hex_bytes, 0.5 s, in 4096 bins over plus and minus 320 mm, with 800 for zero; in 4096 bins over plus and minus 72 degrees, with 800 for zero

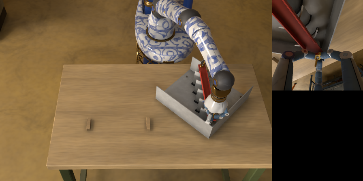R 326 1171 772, 1 100 1, 46 1 -89, 14, tips 0 -16 131, 13 8 133, -9 9 131. Base. Camera 2141, 0 79 62, 100 -1 0

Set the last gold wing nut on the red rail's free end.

8057FC7D37F1809F03E378007FF8008078018027ED800800800800800
